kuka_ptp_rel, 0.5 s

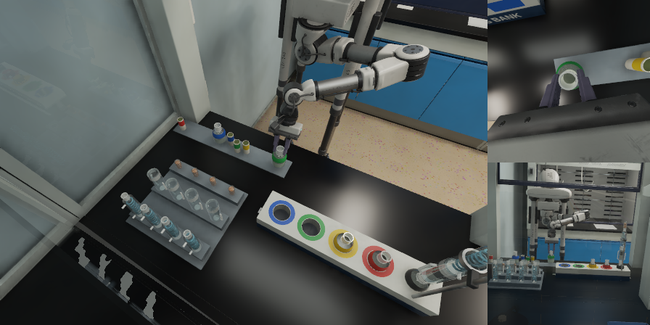R joints -81 104 93 141 103 70 -70, 617 63 114, 34 3 -94, 9 -100 0, 29. Torso joints 655. Base. Camera 1169 265 862, -47 -32 -82, -51 86 -4

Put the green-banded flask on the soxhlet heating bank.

PTP_REL {A1 -1.78, A2 1.84, A3 -6.11, A4 -12.19, A5 -10.04, A6 1.57, A7 12.73}
GRIP(24.4)
